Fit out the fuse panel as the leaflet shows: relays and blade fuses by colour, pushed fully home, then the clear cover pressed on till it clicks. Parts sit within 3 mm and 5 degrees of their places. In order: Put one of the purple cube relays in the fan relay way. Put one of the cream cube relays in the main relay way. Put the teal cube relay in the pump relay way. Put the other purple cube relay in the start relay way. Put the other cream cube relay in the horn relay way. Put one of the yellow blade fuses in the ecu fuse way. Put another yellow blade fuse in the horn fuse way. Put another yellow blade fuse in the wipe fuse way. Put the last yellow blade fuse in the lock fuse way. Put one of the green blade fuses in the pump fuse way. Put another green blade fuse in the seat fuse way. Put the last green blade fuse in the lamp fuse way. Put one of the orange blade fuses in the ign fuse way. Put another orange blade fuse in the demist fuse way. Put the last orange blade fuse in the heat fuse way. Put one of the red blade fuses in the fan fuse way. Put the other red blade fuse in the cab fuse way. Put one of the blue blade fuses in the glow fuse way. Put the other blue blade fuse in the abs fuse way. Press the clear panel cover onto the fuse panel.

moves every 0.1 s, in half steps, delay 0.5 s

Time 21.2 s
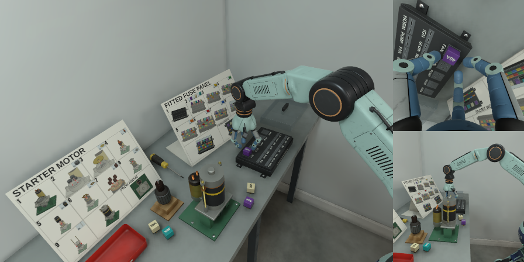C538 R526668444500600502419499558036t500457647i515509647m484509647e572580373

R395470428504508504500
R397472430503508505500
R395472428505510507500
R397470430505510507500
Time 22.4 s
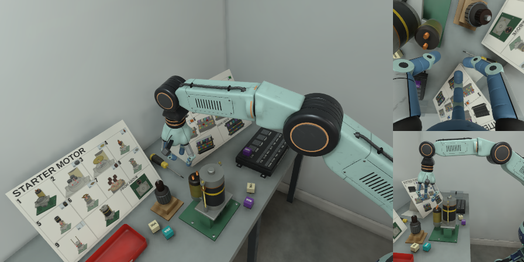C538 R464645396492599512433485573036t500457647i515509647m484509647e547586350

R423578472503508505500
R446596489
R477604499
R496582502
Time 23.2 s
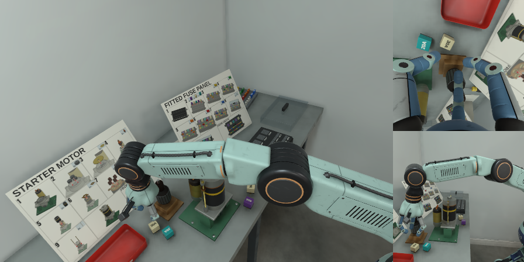C538 R440674370487598518442478578036t500457647i515509647m485509647e532606338

hold
R501512499
R501528499
R501534499
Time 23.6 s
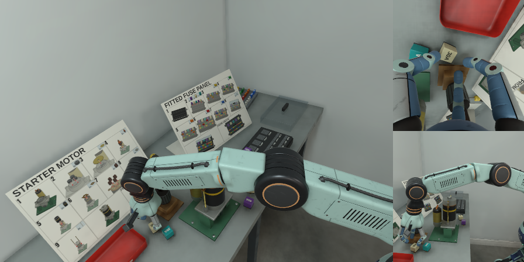C538 R440681370487597518442478578036t500457647i515509647m485509647e531608338

R500530500
R500516500
hold
hold
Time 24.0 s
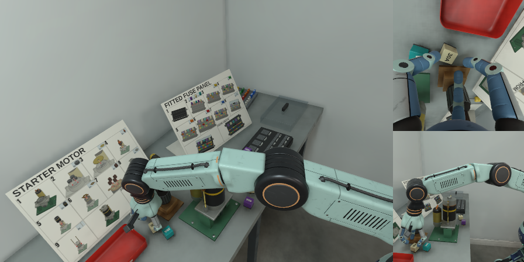C538 R440684370487597518442478578036t500457647i515509647m485509647e531608338

R500500500t500505500i495497500m505497500
hold
Rt500505500i494497499m505497499
Rt500505500i494497499m506497499
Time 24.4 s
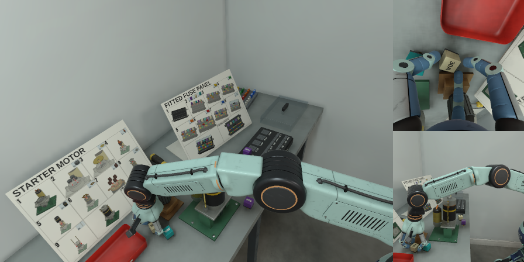C538 R440688370487597518442478578036t500457647i515509647m485509647e531610338

Rt500505500i495497500
R500496500500502500500t500500499i495497500m504498500
R500482500t500499500i495496500m499500500
R500460500t500516496i483489488m516490489
R500426500t500531488i470482470m530482472
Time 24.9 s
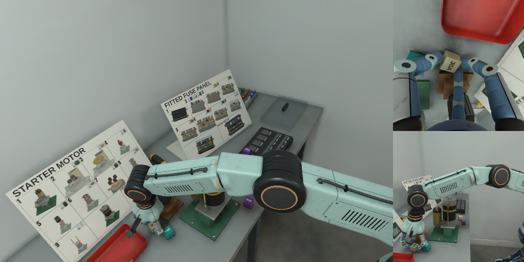C538 R440688370487597518442478578026t500462647i510506647m489506647e531610338

R503396503t500541479i463478454m539478457
R515382510500498500500t500539480i464478457m537479459
R530382521m537480460
R550390537500496500500m537479461
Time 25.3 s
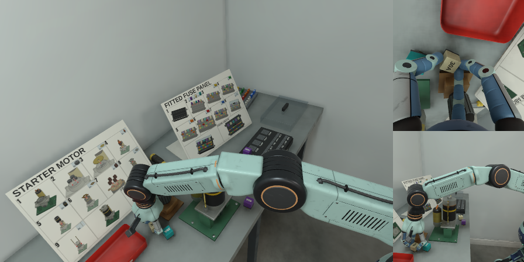C538 R440686370487597518442478579021t500462647i506504648m492505647e531608338

R568406550500494500500
R583422560499492499500
R589440568499492499500
R591458578501492499500
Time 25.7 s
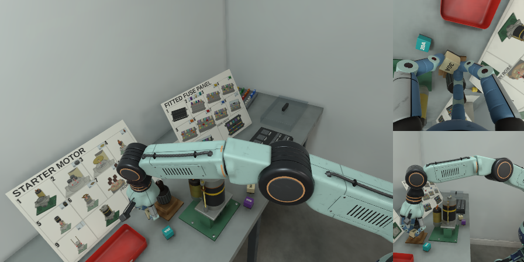C538 R442663371486597518442477578014t500466646i503503645m494503644e536597338

R592474584500492497500
R589490590499492499500
R588504594500492500500
R587516595501492499500
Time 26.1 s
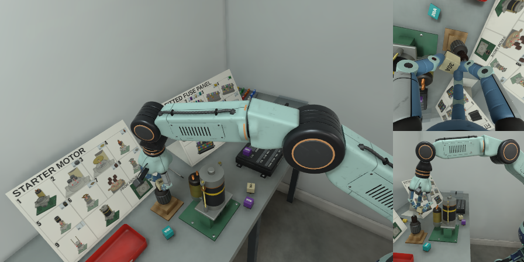C538 R458644383485597517438477575014t500466646i504503645m494503644e550578343

R584520596501492499500
R587524595500492500500
R588526591499494499500
R592526587501494499500
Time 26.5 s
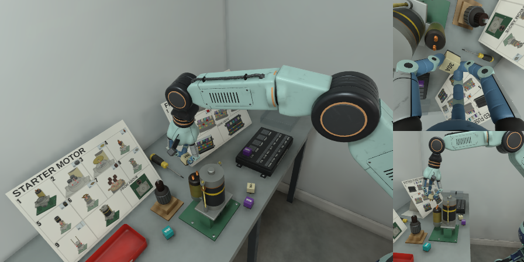C538 R477639402484597516433478571014t500466646i504503645m494503644e562569349

R596526582501492499500
R599526575500492500500
R601532570500492500500
R600542568500492500500
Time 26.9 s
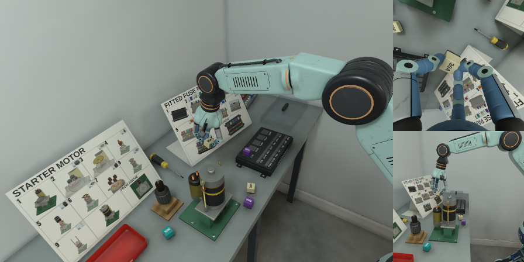C538 R496644424483597515429477567014t500466646i504503645m494503644e569568357

R593556561500494500500
R571578547501496499500
R546592527501496499500
R523578513
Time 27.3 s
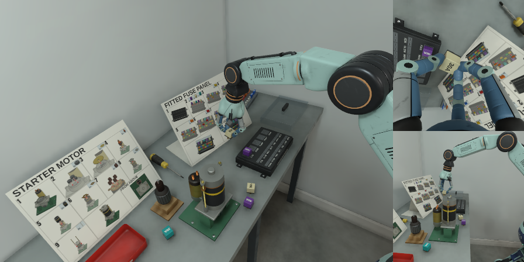C538 R516650441482597514425478563014t500466646i504503645m494503644e577569365

R507550504
R500524500
hold
R500500500
